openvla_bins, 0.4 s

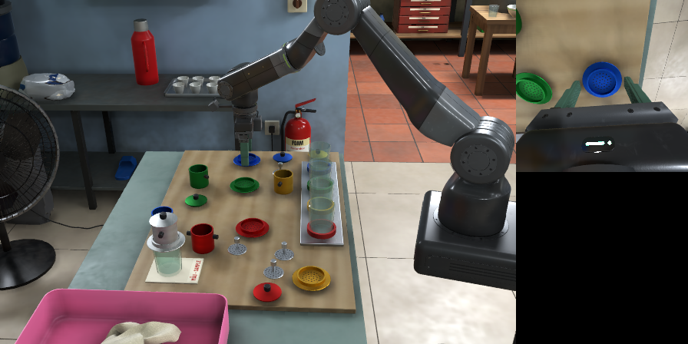R -33 -51 1609, 2 88 47, 7 -47 88, 82. Base. Camera 748, -2 -88 -47

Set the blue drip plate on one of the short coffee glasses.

128 131 129 128 128 128 97 128 128 128
